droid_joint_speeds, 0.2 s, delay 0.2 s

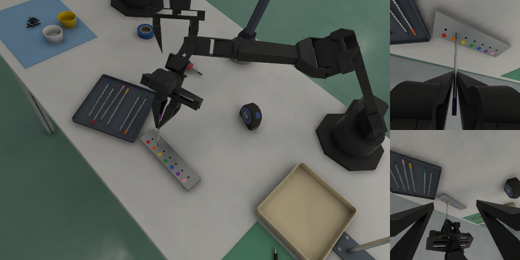R joints 63 2 106 -17 40 28, 307 -72 170, 41 40 -82, -70 71 -1, 66. L joints 56 43 52 -38 73 76, 494 47 124, 62 14 -77, -21 98 1, 4. Camera 785 295 713, -48 -25 -84, -63 77 14

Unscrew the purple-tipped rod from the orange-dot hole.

[0.00, 0.00, 0.00, 0.00, 0.00, 0.00, 0.00, 0.01, 0.00, 0.00, -0.02, 0.01, -0.01, 0.72]
